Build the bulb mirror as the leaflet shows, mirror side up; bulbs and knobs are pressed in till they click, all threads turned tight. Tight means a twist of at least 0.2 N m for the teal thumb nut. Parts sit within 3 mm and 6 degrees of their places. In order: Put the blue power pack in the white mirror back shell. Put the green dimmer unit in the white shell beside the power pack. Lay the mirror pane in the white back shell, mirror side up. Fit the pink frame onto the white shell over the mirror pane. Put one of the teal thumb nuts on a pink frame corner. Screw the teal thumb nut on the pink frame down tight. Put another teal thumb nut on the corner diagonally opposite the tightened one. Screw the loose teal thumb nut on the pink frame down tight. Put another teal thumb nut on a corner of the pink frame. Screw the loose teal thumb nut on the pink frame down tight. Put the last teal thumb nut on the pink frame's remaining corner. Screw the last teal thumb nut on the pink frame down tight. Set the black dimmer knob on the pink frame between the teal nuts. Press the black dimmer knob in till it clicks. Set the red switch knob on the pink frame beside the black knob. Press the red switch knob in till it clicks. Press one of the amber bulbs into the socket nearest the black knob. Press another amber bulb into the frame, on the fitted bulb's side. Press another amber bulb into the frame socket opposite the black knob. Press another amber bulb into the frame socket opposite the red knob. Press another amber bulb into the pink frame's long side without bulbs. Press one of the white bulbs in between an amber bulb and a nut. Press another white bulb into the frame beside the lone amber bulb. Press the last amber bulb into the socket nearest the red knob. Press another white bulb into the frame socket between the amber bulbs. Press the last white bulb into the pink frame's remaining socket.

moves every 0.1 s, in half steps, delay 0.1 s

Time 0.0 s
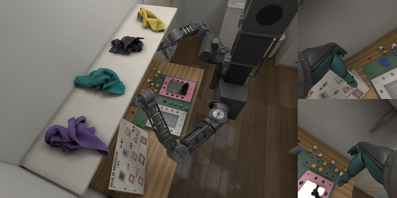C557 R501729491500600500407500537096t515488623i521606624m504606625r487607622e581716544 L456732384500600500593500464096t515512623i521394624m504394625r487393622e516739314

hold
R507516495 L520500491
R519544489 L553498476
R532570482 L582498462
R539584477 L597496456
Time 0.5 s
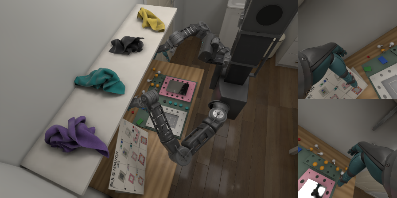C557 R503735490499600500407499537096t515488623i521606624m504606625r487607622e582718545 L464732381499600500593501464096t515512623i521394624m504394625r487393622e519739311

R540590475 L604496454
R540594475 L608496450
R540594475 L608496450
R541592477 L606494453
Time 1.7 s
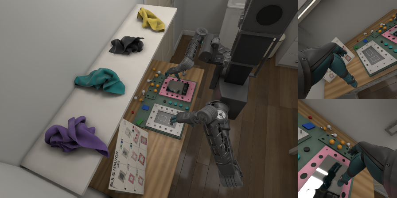C557 R523780478499600500407499537096t515488623i521606624m504606625r487607622e586737551 L530729352499600500593501464096t515512623i521394624m504394625r487393622e579742283

R500500500 L606494451e620536520
L606494453
L595496457
L579496465
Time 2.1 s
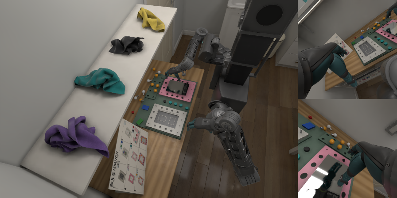C557 R523780478499600500407499537096t515488623i521606624m504606625r487607622e586737551 L553728342499600500593501464096t515512623i521394624m504394625r487393622e602751286

L551496477
hold
L503498497
hold
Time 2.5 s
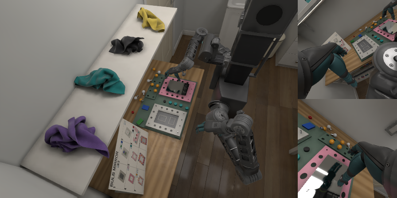C557 R523780478499600500407499537096t515488623i521606624m504606625r487607622e586737551 L561728338499600500593500464096t515512623i521394624m504394625r487393622e607757289

hold
B500504500
B500513500
B500526500
B500539500
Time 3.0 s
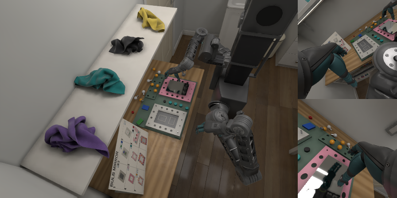C557 R522780477499600500407499537096t515488623i521606624m504606625r487607622e585737549 L561728337500600500593500464096t515512623i521394624m504394625r487393622e606756287

B501550500
B501558500
B500563500
B500565500
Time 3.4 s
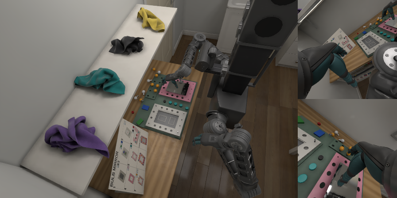C557 R515780458499600500407499537096t515488623i521606624m504606625r487607622e578737531 L553728318500600500593500464096t515512623i521394624m504394625r487393622e599756269

B501564500
L500500500 B501560500
B500553500
B500543500
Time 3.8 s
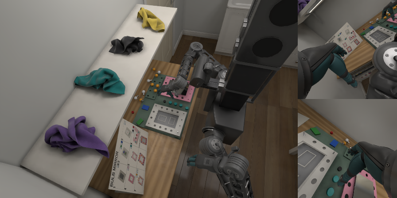C557 R504780433499600500407499537096t515488623i521606624m504606625r487607622e568737506 L543728293500600500593500464096t515512623i521394624m504394625r487393622e589756244

B500531500
B500518500
hold
hold
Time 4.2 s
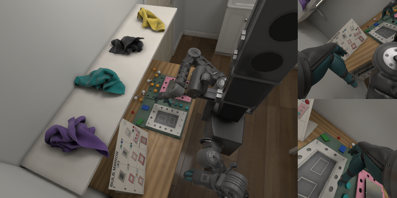C557 R499780419499600500407499537096t515488623i521606624m504606625r487607622e562737493 L538728279500600500593500464096t515512623i521394624m504394625r487393622e584756230

hold
hold
hold
hold
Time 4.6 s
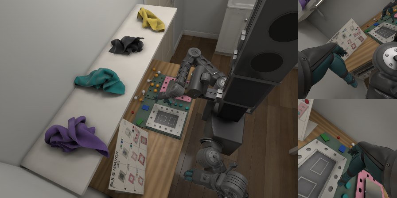C557 R500780420499600500407499537096t515488623i521606624m504606625r487607622e563737493 L538728280500600500593500464096t515512623i521394624m504394625r487393622e584756231

hold
hold
L500498500
Re500496500 L500494500e500494500
Re500494500 L500488500e500488500
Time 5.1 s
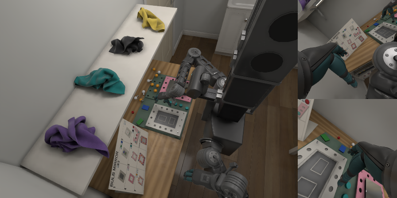C557 R500780420499600500407499537096t515488623i521606624m504606625r487607622e563737493 L538728280500600500593500464096t515512623i521394624m504394625r487393622e584756231

R500502500e500492500 L500484500e500486500
Re500490500 L500482500e500482500
Re500488500 L500480500e500480500
Re500488500 L500476500e500476500
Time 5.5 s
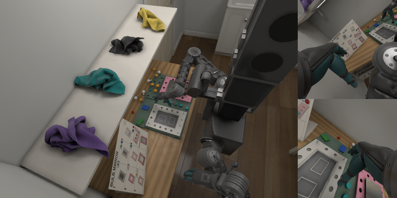C557 R500780420499600500407499537096t515488623i521606624m504606625r487607622e563735493 L538725280500600500593500464096t515512623i521394624m504394625r487393622e584753231

Re500486500 L500472500e500472500
Re500484500 L500468500e501470502
Re500482500 L500466500e501466502
Re500480500 L500464500e501464502
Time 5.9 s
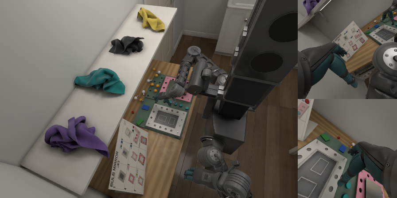C557 R500780420499600500407499537096t515488623i521606624m504606625r487607622e562732493 L538720280500600500593500464096t515512623i521394624m504394625r487393622e584747230

Re500478500 L500462500e500462500
Re500478500 L500458500e500458500
Re499478498 L500456500e500456500
Re499476498 L500456500e500456500
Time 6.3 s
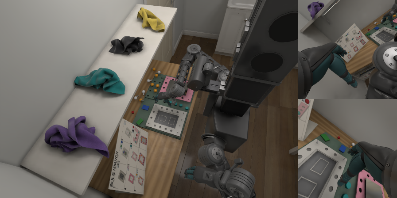C557 R500780420499600500407499537096t515488623i521606624m504606625r487607622e562727493 L538712280500600500593500464096t515512623i521394624m504394625r487393622e584739231

R500502500e499476498 L500456500e500456500
Re499476498 L500454500e500454500
Re499476498 L500452500e500452500
Re499476498 L500452500e500452500
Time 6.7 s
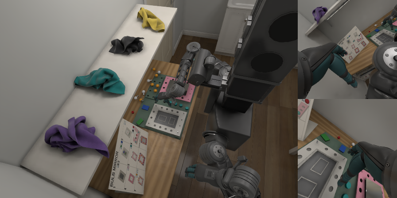C557 R499780420499600500407499537096t515488623i521606624m504606625r487607622e562722493 L538701280500600500593500464096t515512623i521394624m504394625r487393622e584729231

Re499476496 L500454500e500452500
Re499476496 L500454500e499454498
Re499478496 L500454500e497454499
Re499478496 L500454500e500454500
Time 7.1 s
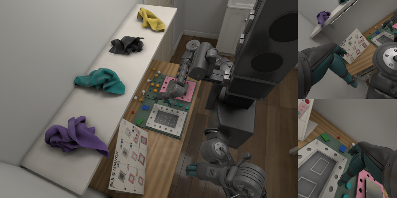C557 R499780420500600500407500537096t515488623i521606624m504606625r487607622e562717492 L538691280500600500593500464096t515512623i521394624m504394625r487393622e584719230

Re499478496 L500458500e500456500
Re499480496 L500460500e499460498
Re501482496 L500462500e497462499
Re501478496 L500464500e501464502
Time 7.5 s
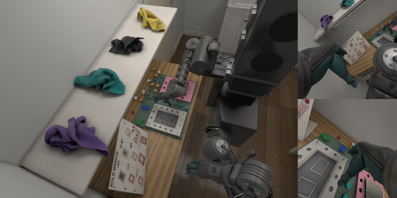C557 R499780420499600500407499537096t515488623i521606624m504606625r487607622e561713491 L538682280500600500593500464096t515512623i521394624m504394625r487393622e584710230

R500498500e498474494 L500466500e503468503
Re498478494 L500470500e503470503
Re501482496 L500472500e501472502
Re501486496 L500474500e500474500
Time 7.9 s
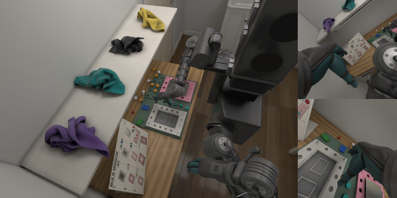C557 R499780420499600500407499537096t515488623i521606624m504606625r487607622e561708490 L538675280500600500593500464096t515512623i521394624m504394625r487393622e584703231

Re499488496 L500478500e500478500
Re499490498 L500482500e500482500
R502498499 L500484500e500482500
L500488500
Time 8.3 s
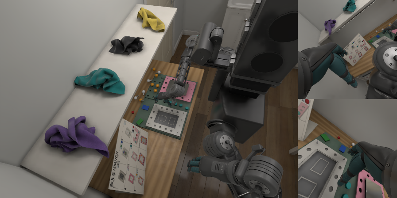C557 R499780420500600500407499537096t515488623i521606624m504606625r487607622e561705489 L538670280500600500593500464096t515512623i521394624m504394625r487393622e584698231

hold
L500496500
hold
hold
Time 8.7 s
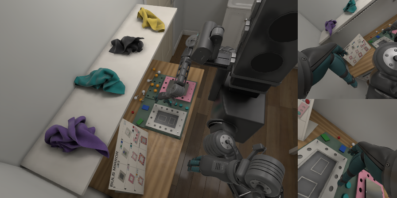C557 R500780420499600500407499537096t515488623i521606624m504606625r487607622e561705489 L538668280500600500593500464096t515512623i521394624m504394625r487393622e584697230

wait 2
Ri501500500r500489501
Ri502500500m501500500r500458494
Ri502500500m502500500r502437467
Rm502500500r503450448
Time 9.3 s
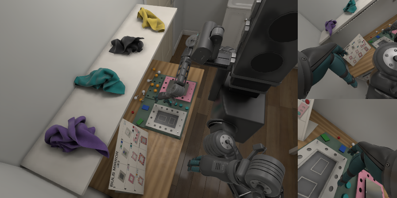C557 R500780420499600500407499537096t515488623i523605624m505606625r487576620e561705489 L538668280500600500593500464096t515512623i521394624m504394625r487393622e584697230

Rr502479458
Rr501497480
Rr500499493
Rt500501500i500499500m500499500r500500495
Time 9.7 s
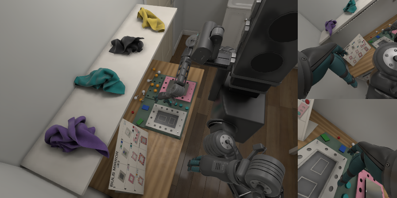C557 R500780420499600500407499537096t515488623i523606624m506606625r490540570e561705489 L538668280500600500593500464096t515512623i521394624m504394625r487393622e584697230

R496502482490500497500t500512501i500485501m500488500
R493504456476500492500
R489502434463500486500t500514501i501487500m500488500
R485496424454500485500t500512500i501489500m500488500
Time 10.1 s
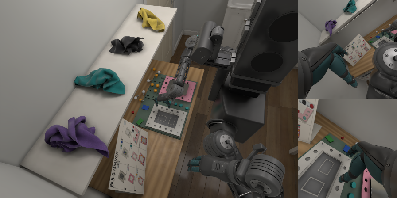C557 R499781413503599489407507537079t515499624i523591625m506595625r490540566e560706488 L538668280500600500593500464096t515512623i521394624m504394625r487393622e584697230

R483486417448502487500t500506500i500495500m500488500
R482476409444504486500t500506500i500495500m500495500
R476462404437506485500t500502500i500499500
R471446402432510482500t500511500i500495500m500497500r500500498e491514486
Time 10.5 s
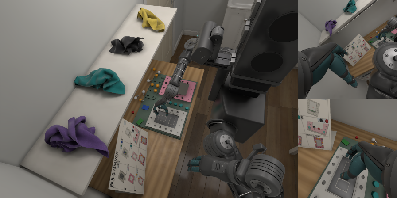C557 R496777393513587453410530531060t515508624i524583625m506584625r490540566e558709486 L538668280500600500593500464096t515512623i521394624m504394625r487393622e584697230

R465430409428514484500t500501500i500499500m500499500r500501500
R459414417426516482500t501510499i499495500m500494499r500500499
R453404430423520481500t500497500i500501500m500499500r500500501
R445392443420524480500i500502500
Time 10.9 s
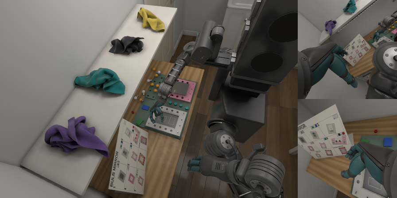C557 R488760373516550415418555517049t515516624i523579625m506581625r490540565e556713482 L538668280500600500593500464096t515512623i521394624m504394625r487393622e584697231

R441388462421526475500m500502500
R437386480421528469500t500498500
R437390497421528463500
R444400510422524456500
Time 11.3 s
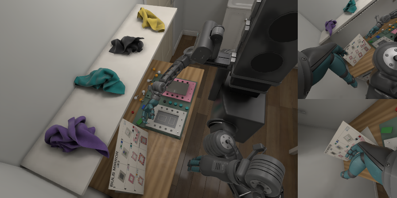C557 R475734366501493400432573494056t515511624i524582625m506582625r490540566e556720479 L538668280500600500593500464096t515512623i521394624m504394625r487393622e584697231

R448410521425520451500
R453416528425514446500
R455422535425510444500
R457430541425508444500
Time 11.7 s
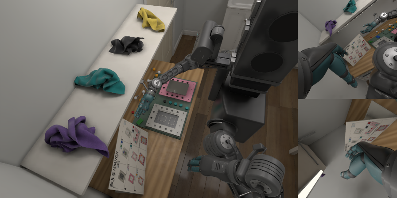C557 R463713371477446419458581458056t515511624i524582625m506582625r490540566e558729473 L538668280500600500593500464096t515512623i521394624m504394625r487393622e584697231

R454438549425508446500
R447448560425508446500
R438464569427510446500
R431484578432514446500
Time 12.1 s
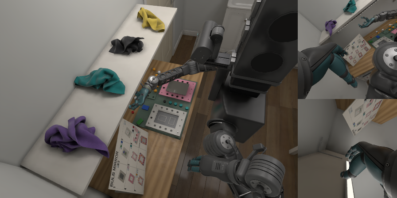C557 R451700384447427458484558420056t515511624i524582625m506582625r490540566e560737466 L538668280500600500593500464096t515512623i521394624m504394625r487393622e584697231

R425510587444522446500
R420538591459532447500
R425564591472540446500
R433586586480540444500
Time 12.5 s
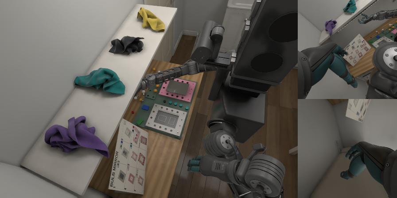C557 R434705404417445496484531406056t515511624i524582625m506582625r490540566e559737465 L538668280500600500593500464096t515512623i521394624m504394625r487393622e584697231

R450600580483536442500
R463608575485532440500
R480620563481528437500e471414538
R492624554479524435500e471420525
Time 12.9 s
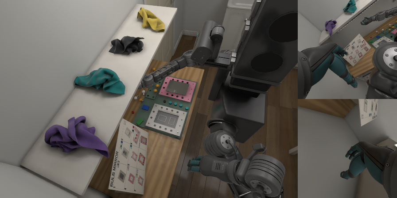C557 R424727421404485524472527408056t515511624i524582625m506582625r490540566e555723475 L538668280500600500593500464096t515512623i521394624m504394625r487393622e584697231

R507628542476520434500e469424515
R517626536476518434500e466422506
R527616528475516437500e465424498
R535604519474512441500
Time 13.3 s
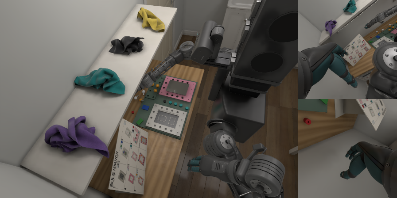C557 R426756430413533536471525408056t515511624i524582625m506582625r490540566e549708478 L538668280500600500593500464096t515512623i521394624m504394625r487393622e584697231

R536586510477510449500
R534568507481508458500
R533556503483508464500
R529546504485508469500e477462478
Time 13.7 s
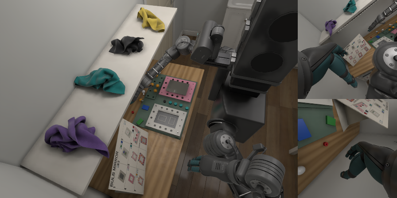C557 R434774433432565534472520406056t515511624i524582625m506582625r490540566e541694475 L538668280500600500593500464096t515512623i521394624m504394625r487393622e584697231

R529540502485508471500e493502492
R539548496481506466500e508536504
R549552493474508458500
R563560492465510445500
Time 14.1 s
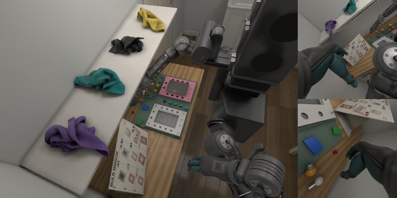C557 R440783433448580530471516406056t515511624i524582625m506582625r490540566e539692473 L538668280500600500593500464096t515512623i521394624m504394625r487393622e584696231

R576560492460514438500
R573546490459514440500
R557528492465514451500e505538490
R530512495479508471500e499518492
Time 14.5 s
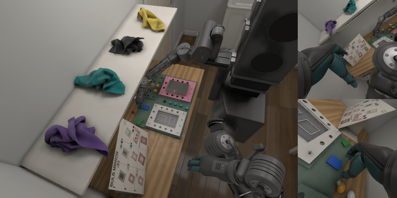C557 R458796431492600505466502406056t515511624i524582625m506582625r490540566e543706473 L538668280500600500593500464096t515512623i521394624m504394625r487393622e584697231

hold
hold
R506518494
R511534490503502501500
